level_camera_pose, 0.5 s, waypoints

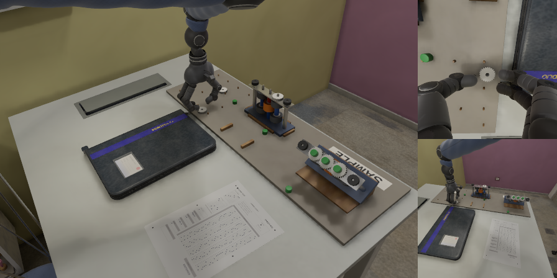R -73 664 976, -2 100 -1, -85 -2 -53, 37, tips 0 -31 159, 15 29 160, -15 29 160. Base. Camera 705, -4 65 76, 100 7 0
R482666494498600499415498447037t500500500i500500500m500500500 B500500500

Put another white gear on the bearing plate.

R482673494498600499413498451037t500499500
